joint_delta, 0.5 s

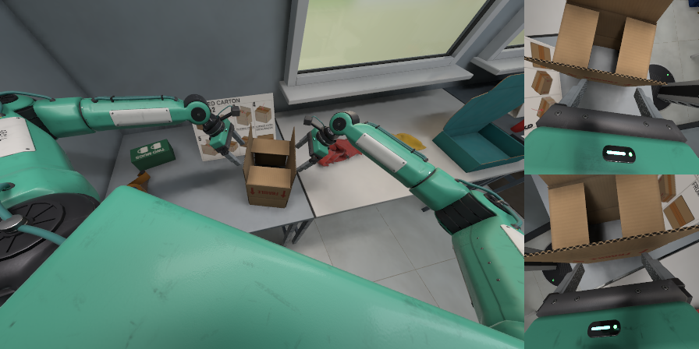R joints 64 20 -73 84 89 -72 -50, 590 48 1023, -15 51 -85, 96 29 1, 110. L joints 78 72 -92 120 94 -53 -30, 497 261 1066, 15 -49 -86, -96 -29 0, 90. Torso joints 787. Base. Camera 121 28 1566, 52 20 -83, 36 -93 0

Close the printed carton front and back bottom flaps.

R496490496501489510515499 L509403477480444516589500 T498 B500500500
